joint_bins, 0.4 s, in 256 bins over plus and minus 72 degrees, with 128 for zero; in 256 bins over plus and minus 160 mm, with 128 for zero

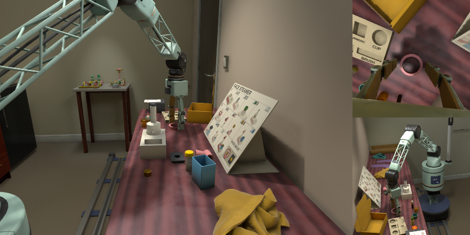R joints 35 51 77 0 52 -145, 790 -537 30, 0 0 -100, -94 -34 0, 106. Torso joints 21. Base. Camera -388 -441 423, 95 -8 -29, -8 -100 0

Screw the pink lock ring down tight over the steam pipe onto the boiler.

128 128 128 128 128 128 96 128 128 128 128
